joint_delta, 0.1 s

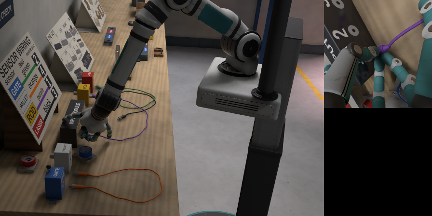R joints -43 50 103 -67 36 -4, 557 273 50, 48 -30 -82, -17 89 -42, 5, tips 0 -10 145, 89 -29 145, 9 8 146, -3 8 143, -90 -29 145. Torso joints 790. Base. Camera -67 1551 902, 23 -86 -46, -96 -29 7

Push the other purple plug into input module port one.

R502501493505500491502t500521486i500500500m482479479r509486488l500500500 B500500500
